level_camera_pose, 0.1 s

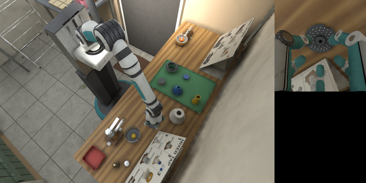R 28 989 263, 0 100 1, 78 0 -63, 59, tips 0 -37 146, 36 -12 146, 22 30 146, -22 30 147, -37 -12 146. Base. Camera 1066, -8 90 44, 100 8 0
R507747316500600501578500437059t500500500i500500500m500500500r500500500l500500500 B500500500

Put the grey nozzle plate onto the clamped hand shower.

R507748316500600501578500437052t500504500i496501500m497497500r503495500l505502500
